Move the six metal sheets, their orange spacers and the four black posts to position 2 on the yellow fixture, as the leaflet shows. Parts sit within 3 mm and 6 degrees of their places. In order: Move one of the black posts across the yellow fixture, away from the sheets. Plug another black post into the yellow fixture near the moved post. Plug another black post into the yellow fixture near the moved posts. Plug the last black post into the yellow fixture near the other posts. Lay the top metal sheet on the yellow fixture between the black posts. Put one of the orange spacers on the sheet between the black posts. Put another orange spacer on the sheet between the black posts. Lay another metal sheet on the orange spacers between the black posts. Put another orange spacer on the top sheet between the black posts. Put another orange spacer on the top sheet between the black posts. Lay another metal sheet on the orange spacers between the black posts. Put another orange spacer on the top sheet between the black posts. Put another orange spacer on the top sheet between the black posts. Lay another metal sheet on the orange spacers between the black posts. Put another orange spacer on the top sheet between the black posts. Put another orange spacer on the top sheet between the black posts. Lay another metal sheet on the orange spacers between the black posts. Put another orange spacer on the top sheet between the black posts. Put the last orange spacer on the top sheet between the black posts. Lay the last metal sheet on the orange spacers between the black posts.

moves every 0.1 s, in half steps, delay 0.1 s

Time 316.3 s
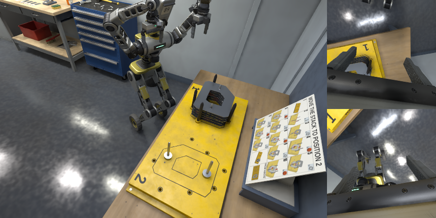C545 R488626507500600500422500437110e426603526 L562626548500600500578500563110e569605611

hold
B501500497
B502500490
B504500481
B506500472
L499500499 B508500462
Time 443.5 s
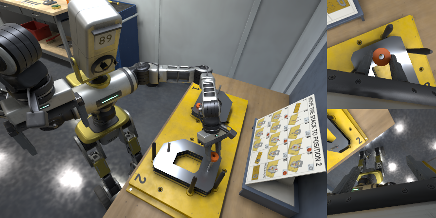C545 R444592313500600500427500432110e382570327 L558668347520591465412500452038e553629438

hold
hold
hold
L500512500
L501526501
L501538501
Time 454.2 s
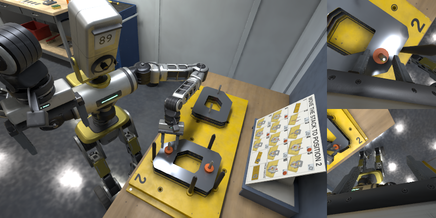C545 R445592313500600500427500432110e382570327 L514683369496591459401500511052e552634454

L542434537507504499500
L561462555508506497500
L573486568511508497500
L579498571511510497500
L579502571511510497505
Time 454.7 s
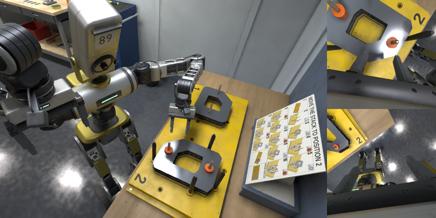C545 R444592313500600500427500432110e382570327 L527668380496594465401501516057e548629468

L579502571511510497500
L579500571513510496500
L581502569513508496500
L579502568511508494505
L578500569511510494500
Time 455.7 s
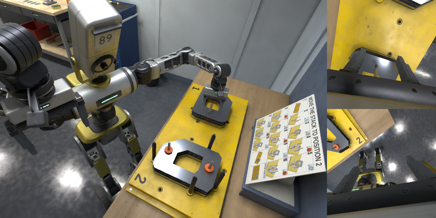C545 R444592313500600500427500432110e382570327 L570668419496599486406501534071e537631488

L581504569510508496500
L579506568513508496500
L578508567511508494500
L573508562510508496500
L558506550508506497500
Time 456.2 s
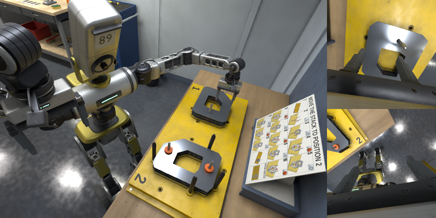C545 R444592313500600500427500432110e382570327 L592670439499600496409501542071e538631486

L537504531
L518502513503502497500
L507500501
hold
hold
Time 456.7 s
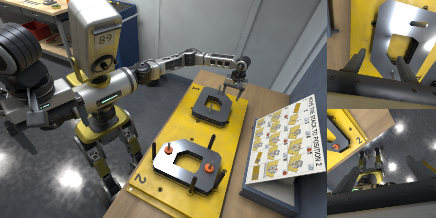C545 R444592313500600500427500432110e382570327 L601671447500600500411500545071e540631483

L500500500
hold
L500506500
L500520500500498500500
L500542500
L501566499
L501578499
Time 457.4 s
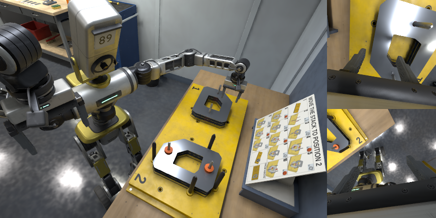C545 R444592313500600500427500432110e382570327 L601676447500600500410500544071e540632484

L500578500
L499564501
L500542500
L500524500
hold
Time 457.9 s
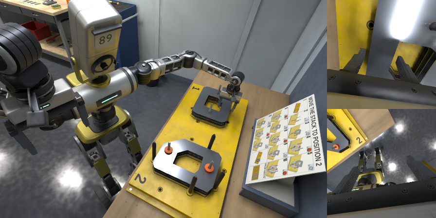C545 R444592313500600500427500432110e382570327 L601694447500600500410500544071e540634484

hold
hold
L500500500500500500469
hold
hold
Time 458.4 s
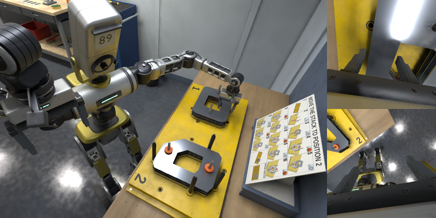C545 R444592313500600500427500432110e382570327 L601695446500600500410500544055e540634484

hold
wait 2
L500480500
L500458500
L500426500
L499402499500498500500
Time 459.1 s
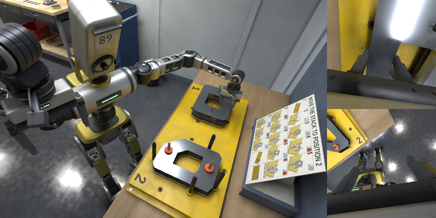C545 R445592313500600500427500432110e382570327 L601689447500600500410500544054e539633484

L494394492500494500500
L487400482501488501500
L473426462501478501500
L460456446501468501500
L453480439501464501500
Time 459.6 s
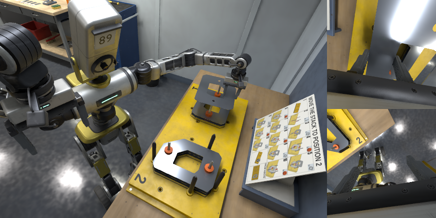C545 R444592313500600500427500432110e382570327 L597664440501600500405501531054e541631482

L455490438500462503500
L455496438500462503500
L455500438499464501500
L455500438499464501500e510496482
Re497498497 L455500438500462503500e511494477
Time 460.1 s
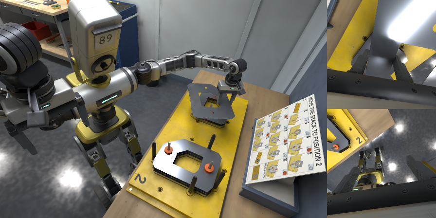C545 R445592313500600500427500432110e382570327 L584662423500600500400500496054e543631479

L456500436500462503500
L455500438499462501500
L456498439500462500500
L456498439500462500500
L455498438499464501500
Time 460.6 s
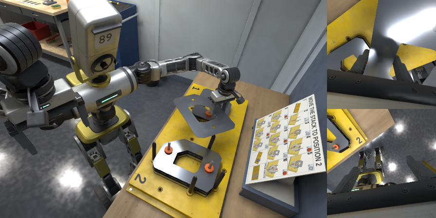C545 R444592313500600500427500432110e381569327 L572662406500600500408500460054e547631471

L455500438499464501500
L455500438500462503500
Re500502500 L455500438500462503500e513494451
L455502438499462501500e510492453
L456506439500462500500
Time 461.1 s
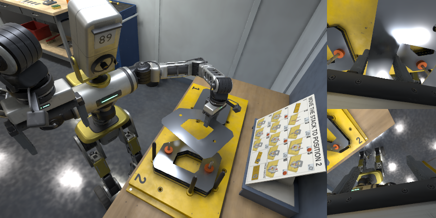C545 R444592313500600500427500432110e381570327 L560663389500600500429500430054e551631458

L456510439500464500500
L459510442499466501500e504490453
L468510456499472501500e501482465
L477506472499482501500e501494479
L489502486499492501500e500500489
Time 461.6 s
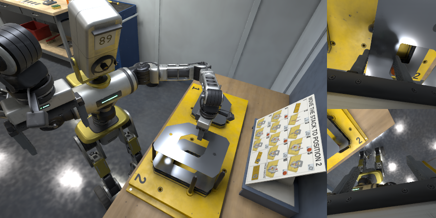C545 R444592313500600500427500432110e382570327 L549666374500600500454500411054e553628445

hold
hold
L500496500497500500500
hold
L500500500
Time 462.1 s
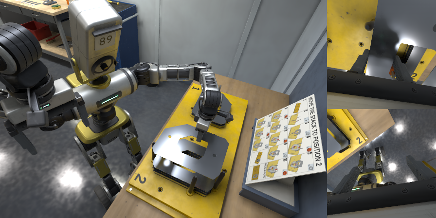C545 R445592313500600500427500432110e382571327 L549666373500600499456500410054e553628443

L501502499
L503512500500498503500
L501526501
L501542501
L500554500
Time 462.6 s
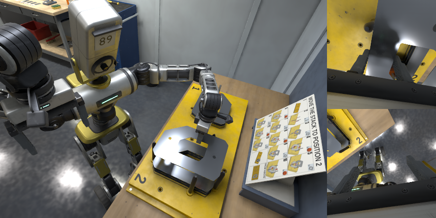C545 R445592313500600500427500432110e382571327 L549670373499600500456499410054e553630444

L500552500500500503500
L500546500
L499550501
L499556501
L500546500
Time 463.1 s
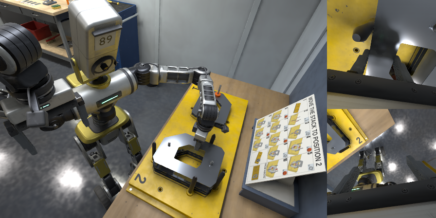C545 R444592313500600500427500432110e382571327 L549685374498600500457499410054e553635445

L500530500500500500516
L499514499
hold
hold
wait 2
L500480500
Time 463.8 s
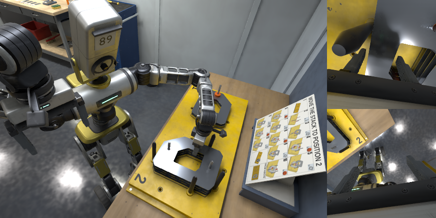C545 R444592313500600500427500432110e382571327 L549691373498600500457499410070e553638445

L500456500
L500426500
L500404503499500499503
L507400516499504496500
L514410534497508494494
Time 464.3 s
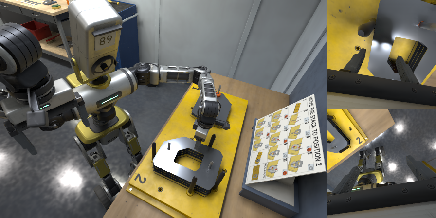C545 R444592313500600500427500432110e382571327 L549675374499600499457499410072e553633445

L527442564493512490500
L538474589489518486494e482490606
L542492599487522484500
L541498600487522484497
L541502600487520484500
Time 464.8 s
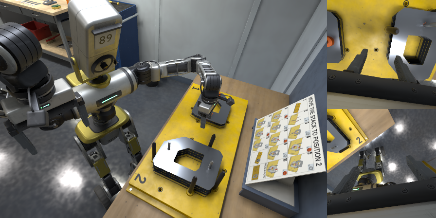C545 R445592313500600500427500431110e382570327 L557662392509599491444497417062e549629466

L541504600487520484500
L541510600489520483500
L541516600489520483497
L540524596487518484500e408504583
L537528591489518486500e415508565
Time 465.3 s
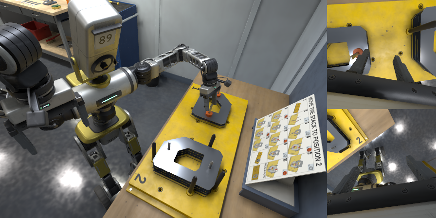C545 R444592313500600500427500432110e382570327 L568664420521595476429498430056e528630497

L528524571493514490500
L518520547496508493500
L508512520
L503504506
hold
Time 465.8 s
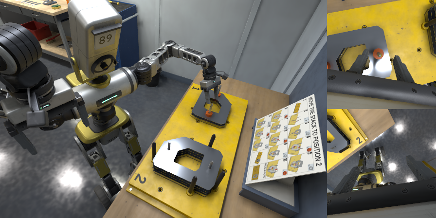C545 R444592313500600500427500432110e382570327 L575670436526591467422500438056e513631508

hold
L501512501
L501532501501500501500
L501558501
L501576499
L500584500
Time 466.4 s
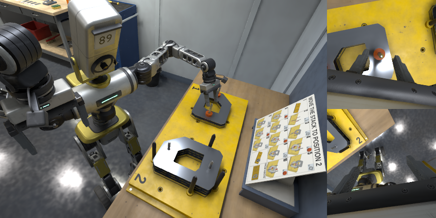C545 R444592313500600500427500432110e382570327 L575677436525591468422500438056e513631508

L499578501e504502499
L499558501e504504499
L500536500e506504497
L500516500e503500497
hold
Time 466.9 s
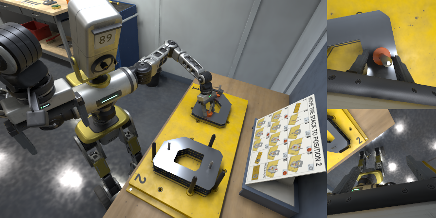C545 R444592313500600500427500432110e382570327 L575695437525591468422500438056e514631507

hold
L500500500500500500469
hold
hold
hold
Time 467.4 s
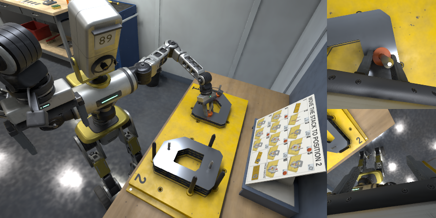C545 R444592313500600500427500432110e382570327 L575695437525591468422500438038e514630507

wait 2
L500482500
L500460500
L500432500
L500410500
L500398497e504508499
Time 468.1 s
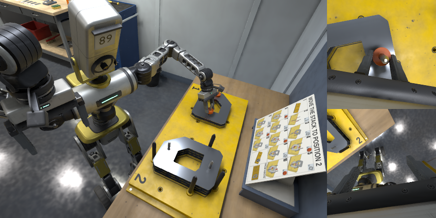C545 R444592313500600500427500432110e382570327 L575687437526591468422500438038e513630508

L499398490
L493416459500502500500
L487442428500504500500
L485466405500506500500
L483484398500506500500
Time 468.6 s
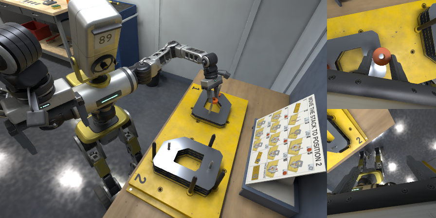C545 R444592313500600500427500432110e382570327 L573663428525591468421500439038e520631504

L480494395500506500500
L480498395500506500500
L480500395500506500500
L480500395499506501500
L480500395497506500500
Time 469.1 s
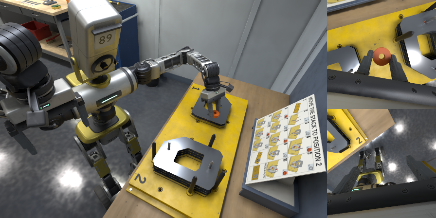C545 R444592313500600500427500432110e382570327 L568661400523591467418500443038e539630485

L480500395499506499500e543496410
L480500395500506500500e538494405
L482500394500506500500e531496401
L482502397499506499500e523496401
L480504398499506499500e514496404
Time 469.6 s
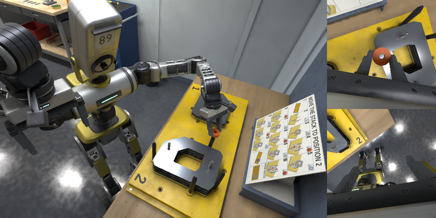C545 R444592313500600500427500432110e382570327 L563661370521592466415500448038e551630459

L482520405500506500500e507500414
L486538418
L493542448497502500500
L497538480497502500500
L500522497
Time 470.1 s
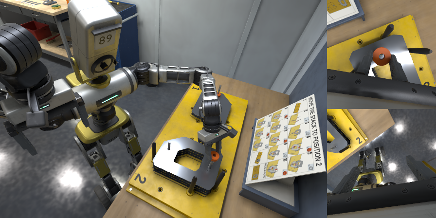C545 R444592313500600500427500432110e382570327 L559667347519592465412500452038e553631437

hold
hold
hold
L500510503
L500520503501500499500
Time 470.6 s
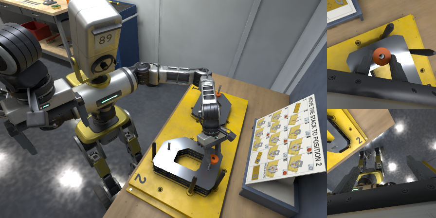C545 R444592313500600500427500432110e382570327 L559670347519591464412499452038e553632438

L500532503
L500538500
L501548501
L500552500
L500544500
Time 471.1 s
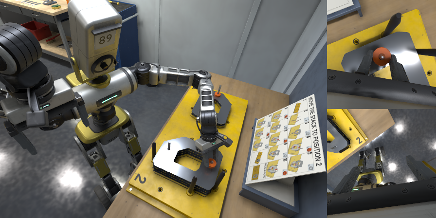C545 R444592313500600500427500432110e382570327 L559681347520591465412500452038e553636438

L500528500500500500514
L500512500
hold
hold
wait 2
L500482500
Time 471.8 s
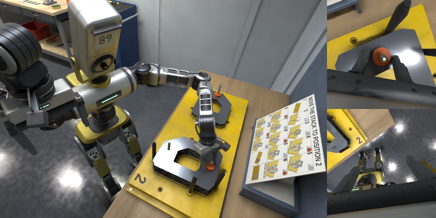C545 R444592313500600500427500432110e382570327 L559686347520591465412500452052e553639439

L500460500
L500430500
L501410504
L506410523500502500500
L513426547500504500500
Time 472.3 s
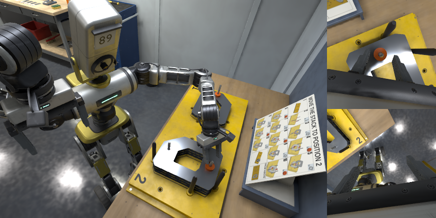C545 R444592313500600500427500432110e382570327 L559670348520591464412500452052e553634438

L523454574500506500500
L528478593500508500500
L530494600500508500500
L528500602500508500504
L528502602500508500500
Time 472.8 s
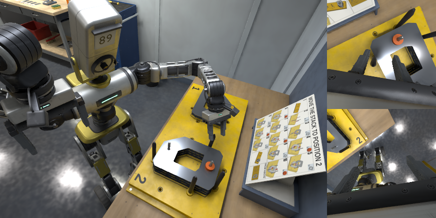C545 R444592313500600500427500432110e382570327 L566661371518591463409500458052e551631458

L530500603501508501500
L530500603501508501500
L528500602500508500500
L528502602500508500500
L531500602501508501503
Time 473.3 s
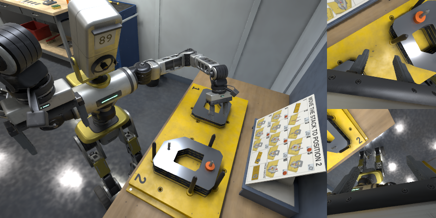C545 R444592313500600500427500432110e382570327 L573661399514591461406500465056e540631483

L531500602501508501500
L528502602500508500500
L528502602500508500496e458502542
L530502603503506500500e463506534
L531504602501506499500e467504527
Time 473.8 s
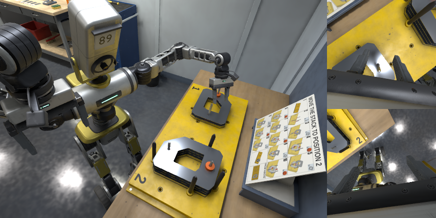C545 R444592313500600500427500432110e382570327 L581661428511591460404500473055e527630498

L528508602500508500500
L528510602501508501500
L530512600501508501500
L530516600501508499500
L528520602501506499500
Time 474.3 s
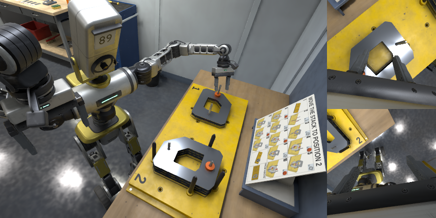C545 R444592313500600500427500432110e382570327 L590664456508591460402499480055e520630503

L527522600500506500500
L527524592500506500500e513506493
L521520569e514508492
L514512545503504500500
L507504521
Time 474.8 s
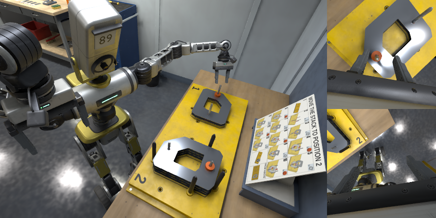C545 R445592313500600500427500432110e382570327 L596669480506591459401499484055e521631503

hold
L500500500
hold
L500502500
L503514500499498499500
L504532499
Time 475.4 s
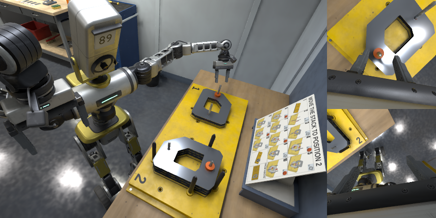C545 R444592313500600500427500432110e382570327 L597670481506591460401500485055e522631502

L503556500
L500578500
L500584500
L500578500
L500558500
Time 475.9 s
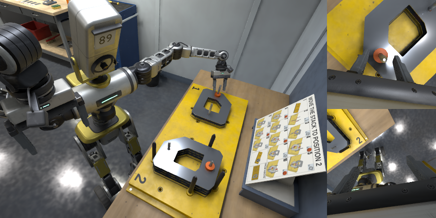C545 R444592313500600500427500432110e382570327 L597688481506591459401500485055e522631502

L499536501
L500516500
L500504500
L500500500
L500500500500500500471
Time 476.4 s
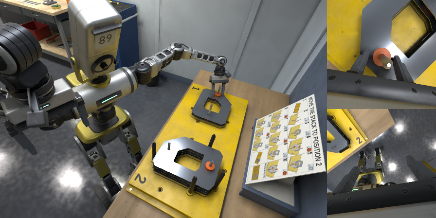C545 R444592313500600500427500432110e382570327 L597695481506591459401500485055e523632502

hold
hold
hold
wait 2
L500480500
L500456500
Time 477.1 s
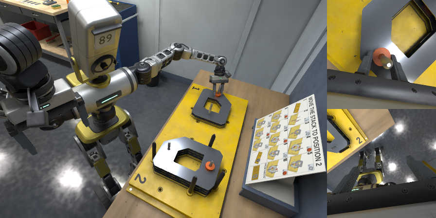C545 R444592313500600500427500432110e382570327 L597695481506591459401500485037e523632502

L500428500e490500507
L499406499e492502503
L494396494500500500500
L487400482
L465430450499504501500
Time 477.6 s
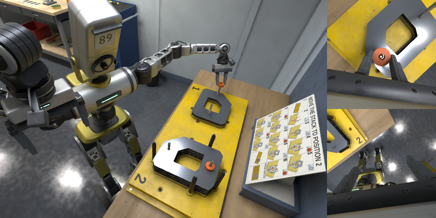C545 R445592313500600500427500432110e382570327 L596672480507591460401501484037e521631503

L445462425500506500500
L435484412500506500500
L432496409499506501500e472506517
L432502409497506503500e480508511
L434502408499508501500e487504507
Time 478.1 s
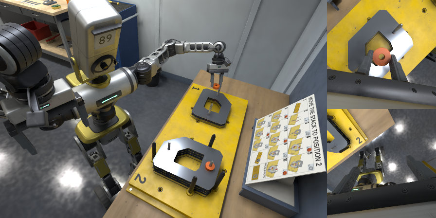C545 R444592313500600500427500432110e382570327 L581664459505591460401501489037e513630507

L431502408499508501500e493500504
L431502408499506501500
L434504408499506501500
L434504408499508501500
L431502408499508501500e528504486
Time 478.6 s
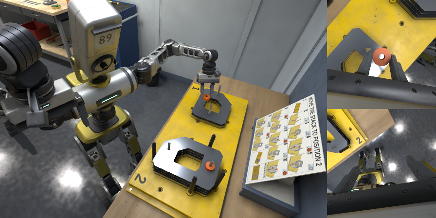C545 R444592313500600500427500432110e382570327 L563664435503592460400501495037e512630508

L431502408499506501500
L434502408499506501500
L434502411499506501500
L434502411499506501500
L434502411499508501500
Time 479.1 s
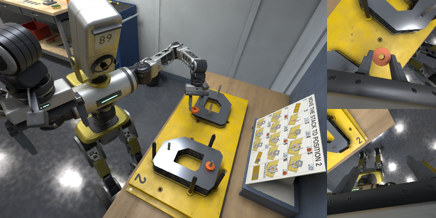C545 R444592313500600500427500432110e382570327 L544665410500591459400500501037e523630501

L434502411499508501500
L434500411500506500500
L434500411500506500500
Re501500501 L434502411499506501500e562498387
L435508412499506501500e550496380
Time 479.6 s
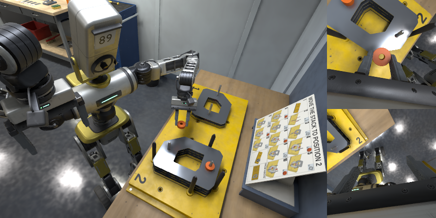C545 R444592313500600500427500432110e382570327 L526665385497591460400500508037e543631478

L439512419500506500500e538500383
L456520442e523506418
L476526467e510510456
L490518487e504508484
Le500502500
